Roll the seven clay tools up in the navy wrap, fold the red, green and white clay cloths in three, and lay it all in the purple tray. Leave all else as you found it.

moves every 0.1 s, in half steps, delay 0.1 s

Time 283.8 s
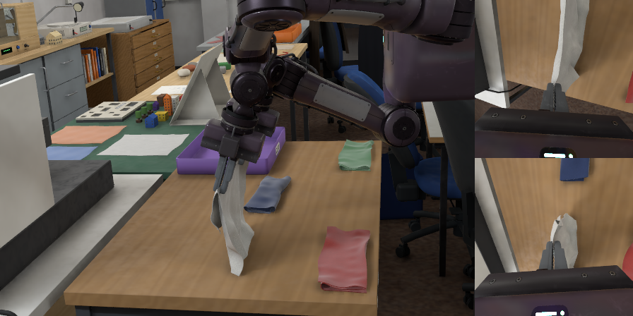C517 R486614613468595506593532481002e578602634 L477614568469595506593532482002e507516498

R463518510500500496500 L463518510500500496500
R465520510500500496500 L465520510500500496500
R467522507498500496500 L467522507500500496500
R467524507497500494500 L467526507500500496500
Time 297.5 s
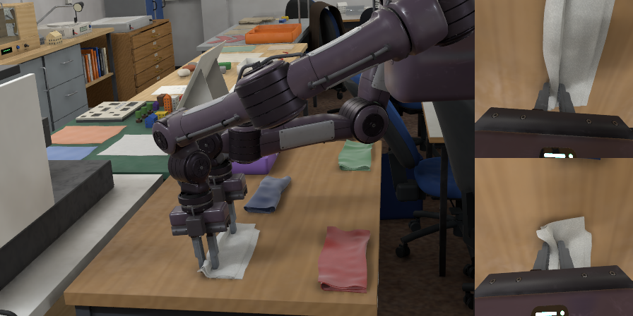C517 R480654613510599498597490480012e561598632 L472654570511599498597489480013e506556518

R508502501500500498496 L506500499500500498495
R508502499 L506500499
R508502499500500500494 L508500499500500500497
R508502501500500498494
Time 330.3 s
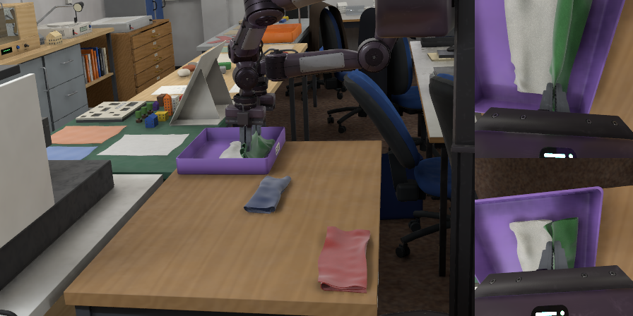C517 R500643781495600501598505479003e591582759 L491643738495600501598505480004e510533676

R480512504499500498500 L479514503
R482514504498500496500 L482516504499500498500
R482514504 L481516502499500498500
R482516504499500498500 L483516501499500498500
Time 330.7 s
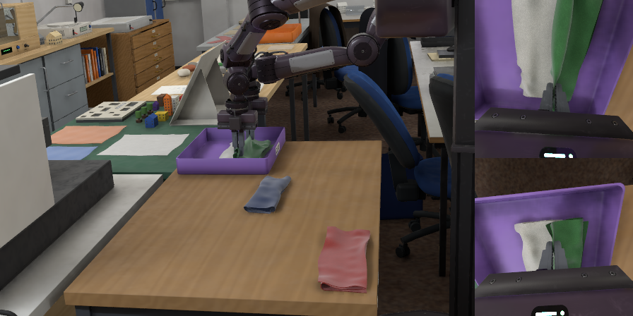C517 R495647782498600500598502479003e582576760 L486647739498600501598502480004e514537682

R485514505 L484514503499500498500
R487512501501500497500 L488512503499500498500
R492510501 L492510501
R496504500500500500500 L496504500500500500500
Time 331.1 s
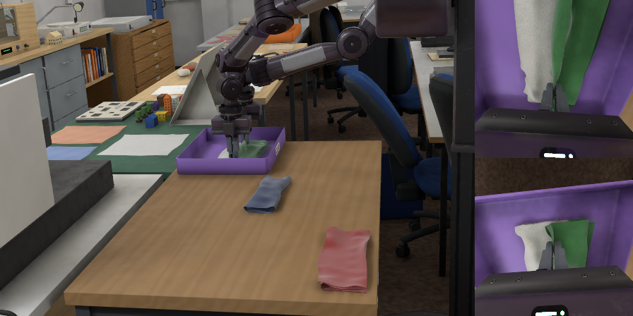C517 R491650783500600500598500479003e577573761 L482650740499600500598501480004e517539686

R500500500 L501500497
L503498497
hold
hold
hold
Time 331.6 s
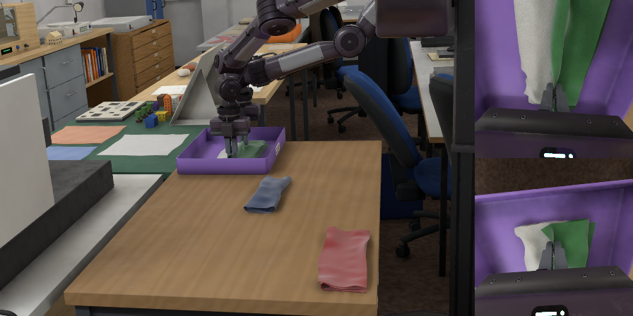C517 R490651783500600500598500479003e575571761 L482651740499600500598501480004e518541688

hold
hold
R504498500 L505498496
R507498501
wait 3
R502498499500500500503 L503498497500500500503
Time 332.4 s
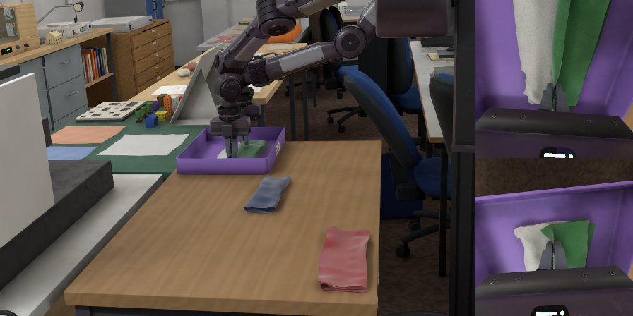C517 R491651784500600500598500479003e575571761 L482651740499600500598501480004e518541688

R502498499500500500507 L503498497500500500506
R500496500 L501498497
R498496501501500502514 L499496498500500500514
R496496500 L497496499501500502500
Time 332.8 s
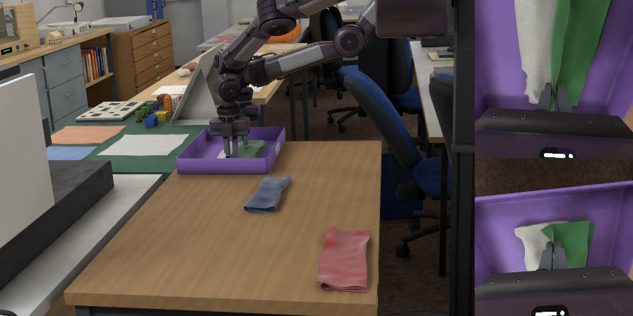C517 R490651784499600500598501479017e575571762 L481651740500600500598500480018e519541689

R496498500501500502509 L495496498501500502508
R496496500 L495496498501500502500
R497496499499500503508 L497498499501500502509
R496496500500500504500 L497498499502500504500
